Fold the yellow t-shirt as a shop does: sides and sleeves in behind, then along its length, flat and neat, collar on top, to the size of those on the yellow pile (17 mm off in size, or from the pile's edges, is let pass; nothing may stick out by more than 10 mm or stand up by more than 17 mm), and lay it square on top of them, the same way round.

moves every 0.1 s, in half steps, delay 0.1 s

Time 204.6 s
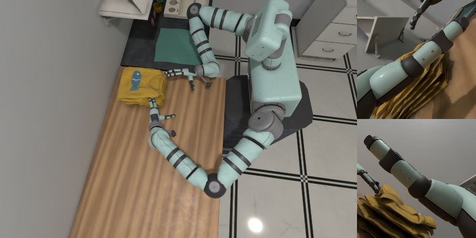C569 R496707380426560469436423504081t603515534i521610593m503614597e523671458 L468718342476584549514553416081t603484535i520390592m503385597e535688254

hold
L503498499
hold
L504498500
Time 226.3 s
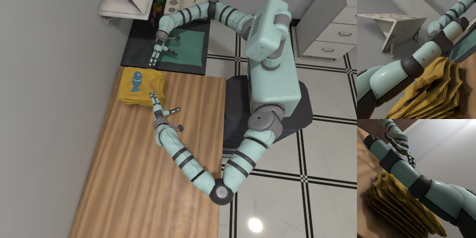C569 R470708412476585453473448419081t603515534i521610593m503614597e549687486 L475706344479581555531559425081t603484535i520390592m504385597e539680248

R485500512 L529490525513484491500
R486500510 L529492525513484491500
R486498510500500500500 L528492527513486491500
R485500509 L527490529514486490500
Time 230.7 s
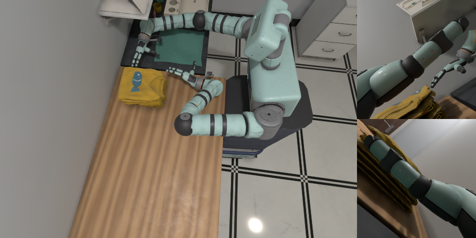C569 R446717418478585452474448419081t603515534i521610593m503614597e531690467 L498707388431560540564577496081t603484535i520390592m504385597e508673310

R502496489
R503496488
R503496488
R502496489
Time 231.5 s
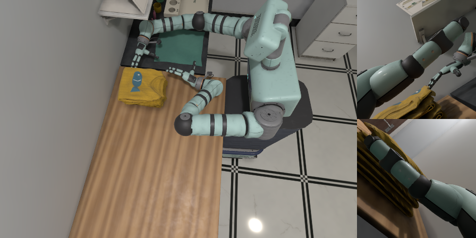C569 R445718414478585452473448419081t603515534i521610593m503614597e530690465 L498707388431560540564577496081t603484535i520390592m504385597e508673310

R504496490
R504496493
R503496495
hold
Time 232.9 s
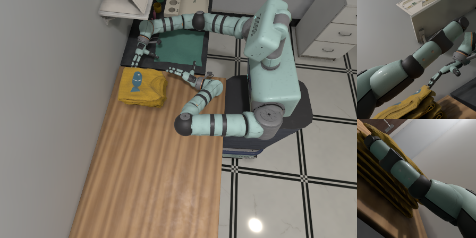C569 R445717414478585452473448419081t603515534i521610593m503614597e531690466 L498707388431560540564577496081t603484535i520390592m504385597e508673310

R507490511
R508488514
R506484516
R508482514
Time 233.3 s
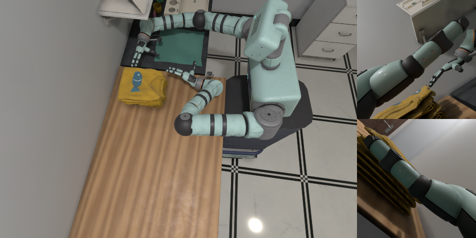C569 R446715418478585452473448419081t603515534i521610593m503614597e532688468 L498707388431560540564577496081t603484535i520390592m504385597e508673310

R508482510
R507482507
R508480503
R509478501
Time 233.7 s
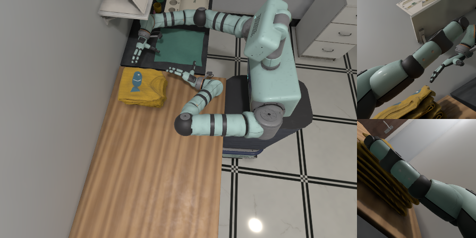C569 R447712420478585452473448419081t603515534i521610593m503614597e532687470 L498707388431560540564577496081t603484535i520390592m504385597e508673310

R509478501
R507480500
R506486499
R506490499
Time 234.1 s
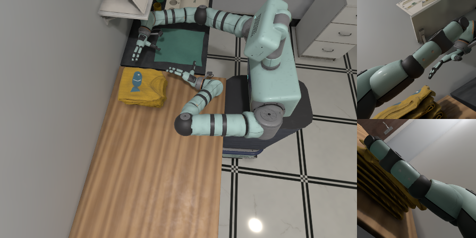C569 R448709420478585452473448419081t603515534i521610593m503614597e533686471 L498707388431560540564577496081t603484535i520390592m504385597e508673310

R504492498
hold
hold
hold
R509496496498502499500t491488526i497479512m500475508 L502494494t491512525i497518511m500525508
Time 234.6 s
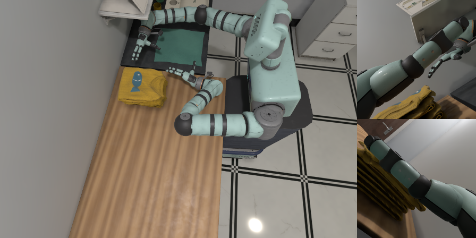C569 R448708420478585452473448419081t603515534i521610593m503614597e533685472 L498707388431560540564577496081t603484535i520390592m504385597e508673310

R515496495499506497500t473479547 L501490491501498498500t473522546
R519494496500508496500t449476557 L500488488500498496500t449525557i498518510m500521506
R524494496499510494500t426484547i499493503 L500486486500498496500t426516547
R528494497497512493500t435493526 L499482483500498493500t435506527
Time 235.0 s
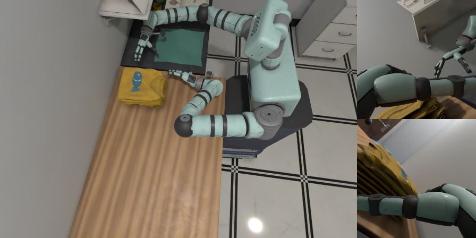C569 R452708420478585453467448421081t558490593i518589604m503590605e538686476 L497705386432562539566575497081t558511593i518410604m504410605e508672307

R531492496497514493500t458499510 L496480481501498491500
R535492494496518491500 L495478478501498491500t483499502
R538490493498520489500t491501500 L493478474499496490500t491499500
R538488493498518489500 L494476472500496488500
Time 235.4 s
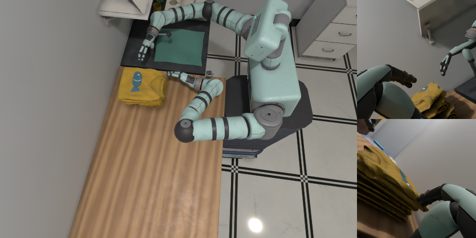C569 R457707419477586454455449427081t517489603i518589604m503590605e543686482 L496702382435566538571570498081t517511603i518411604m504410605e508670302

R535488494496518488500 L491476473500496488500
R533488493496520488500e523486519 L491478473500496488500
R533486493498520489500 L491478473500496488500
R531484491498518489500 L491476473500496488500
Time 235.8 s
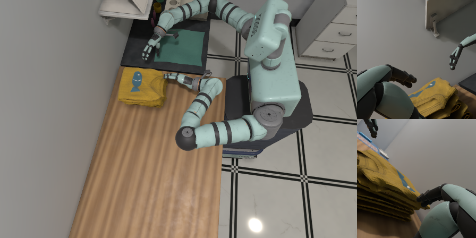C569 R465705418478587455440452436081t513490603i518589604m503590605e550681488 L494697376441572536577563500081t513510603i518411604m504410605e509668294

R529484492498518489500 L490478475499496490500e509490463
R524484492496518491500 L490480475501498491500e511492467
R522484488496516491500e502426501 L490482475501498491500
R519490481496512491500e492386490 L491484477501496491500
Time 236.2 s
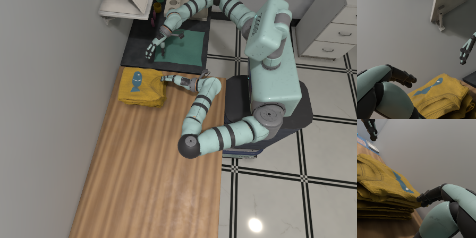C569 R470703417478587456429455446081t512490603i518589604m503590605e555673492 L491694371446577535582557502081t513510603i518411604m504410605e512665287

R514488492498512492500e491376477 L493486481500496493500e506512480
R510490504498514492500e494400475 L495490485500498493500e505522482
R510486504500512493500e495422473 L494486487502498494500e507518481
R515488495501514491500 L492484483500498493500e509528478
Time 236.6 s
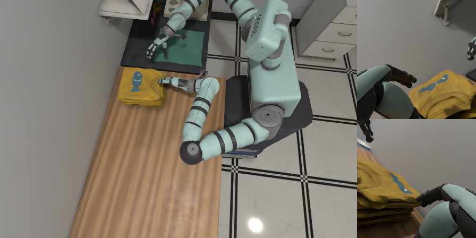C569 R473700415479587456422458455081t512490603i518589604m503590605e554649489 L489691367450580534586551503081t513510603i518411604m504410605e513666282

R517484492501522491500 L489482476500498488500e513564480
R516478494501526491500 L487482473501498487500e513596487
R513476494502526489500e499428452 L483482470503496488500e514598500
R513476491500526488500e503454469 L482482472501496487500e515584507
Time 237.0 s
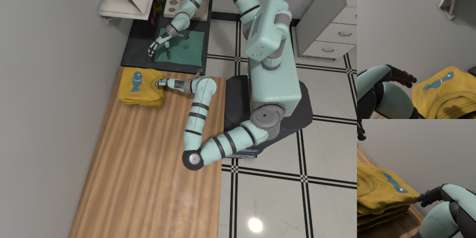C569 R475697414477588459413463468081t512490603i518589604m503590605e554629479 L486688363458584533590543505081t513510603i518411604m504410605e515678278

R514474490500524488500e504470479 L483484475500496488500e513566513
R515474488500524488500e504474479 L483484475500496488500e509554515
R513472487498526489500e505474477 L482482472501496487500e505542518
R511470486498526489500e503472473 L482484472501496487500e504532517
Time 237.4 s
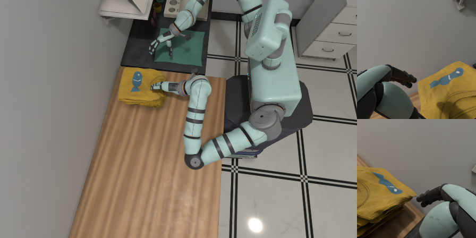C569 R478692412477590463406470486081t512490603i518589604m503590605e556620474 L482685357466588533594533508081t513510603i518411604m504410605e518693280

R511470483499524487500e503468469 L481484474501498487500e502524515
R511470483499522490500e501468465 L482484477500498488500e500516514
R507472485499522490500e501470465 L483486478500496488500e500510512
R505472489500520493500e500474467 L484488480501496491500e499506509
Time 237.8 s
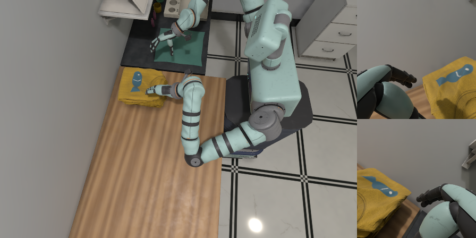C569 R480685409478591466402479505081t512490603i518589604m503590605e558611466 L477682351476591533597522510081t513510603i518411604m504410605e518697284

R504474490499516494500e500478469 L487490483501498491500e500504507
R504480490499514494500e500482474 L491490485500498493500e498504506
R503482492499512494500e497488479 L491490487500498496500
R502484494500508496500e497494486 L492492490500498496500
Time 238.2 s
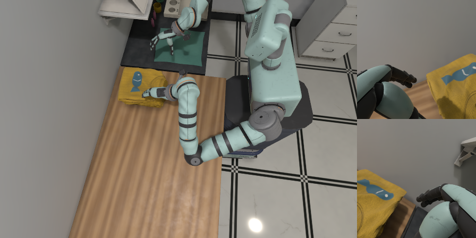C569 R480682407479592467403483516081t512490603i518589604m503590605e559608462 L475681347480592533598517511081t513510603i518411604m504410605e518697284

R502488494499506497500e495498490 L494492494
R502492497e494500494 L499494497501500498500
R503494499500502500500e495500497 L501496498
Re494502498
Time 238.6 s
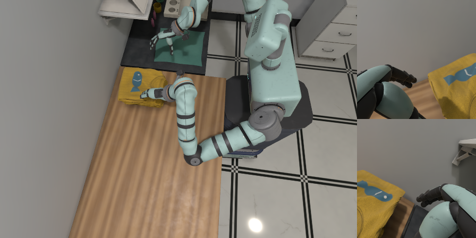C569 R480680406479592468403485520081t512490603i518589604m503590605e560606460 L474680346482592534598514512081t513510603i518411604m504410605e518697284

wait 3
R502498501
L502496501
R502498501
hold
hold
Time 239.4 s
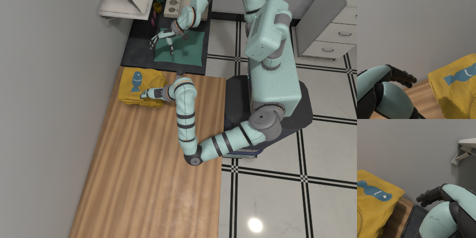C569 R480680406479592468403485520081t512490603i518589604m503590605e559607460 L473680346482592534598515512081t513510603i518411604m504410605e518697284

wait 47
R507494500 L508494498499500502500
R513490501501500503500e502508515 L515490495498500503500
R522484502501500506500e506516528 L521484492500498504500
R528482504501500506500e510518532 L524480492498498506500
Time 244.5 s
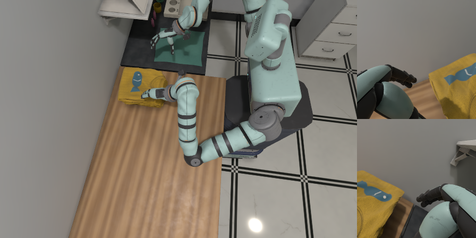C569 R481679407478592468403483520081t512490603i518589604m503590605e560607462 L475679346481592533598516512081t513510603i518411604m504410605e518696283

R528480504501502506500e510518532 L527478491498500506500
R528480504502502508500e510518530 L528478489500500507500
R529480502502500508500e510520530 L528480489500498507500
R529480502501500506500e510520530 L528480489498498506500
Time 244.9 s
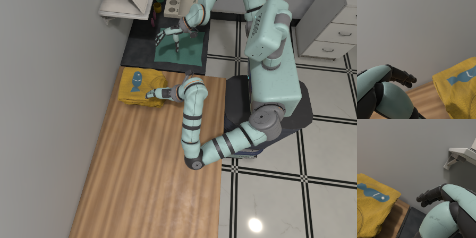C569 R488675407472591470405477520081t512490603i518589604m503590605e565612471 L481674343474591533597522513081t513510603i518411604m504410605e518692279

R528480504501500506500e509520527 L528480489498498506500
R528480504501500506500e509520523 L527480491498498506500
R527482503501502506500e509518520 L527480491498500506500
R525482502501502506500e509514515 L523482491500500504500
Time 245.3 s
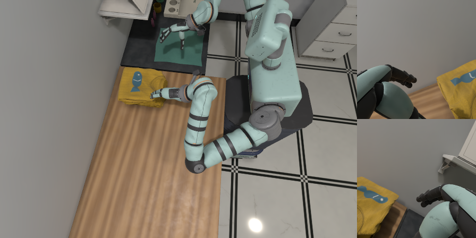C569 R494671408468590471406473521081t512490603i518589604m503590605e568616477 L487671341470590531595527514081t513510603i518411604m504410605e518687275

R521486501501500506500e507510511 L517486492500498504500
R514488500e502508508 L515490495
L508492498
hold
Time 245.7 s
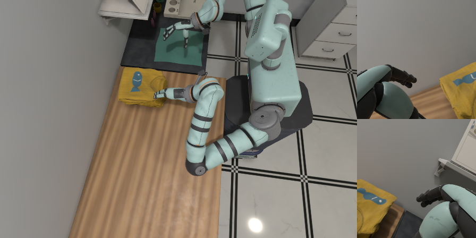C569 R496669409465589472407470521081t512490603i518589604m503590605e569618479 L489669340468589531594529515081t513510603i518411604m504410605e519684273

hold
L503498499
hold
hold
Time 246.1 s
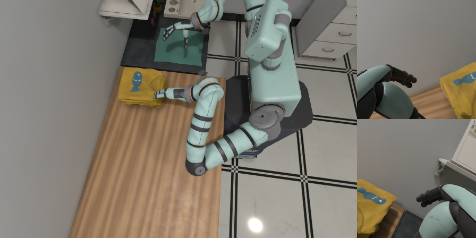C569 R496669409466589471407471521081t512490603i518589604m503590605e569618479 L489669340468589531595529515081t513510603i518411604m504410605e519684273

hold
hold
hold
hold
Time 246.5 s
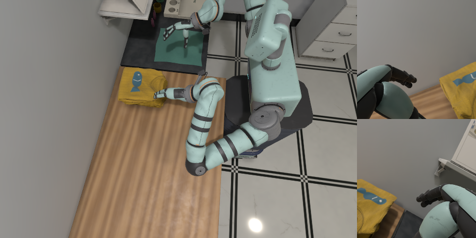C569 R496669409465589471407471521081t512490603i518589604m503590605e569618479 L489669340468589531595529515081t513510603i518411604m504410605e519684273

hold
hold
hold
hold
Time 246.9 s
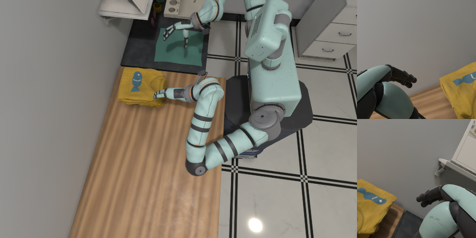C569 R496669409466589471407471521081t512490603i518589604m503590605e569618479 L489669340468589531595529515081t513510603i518411604m504410605e519684273

done
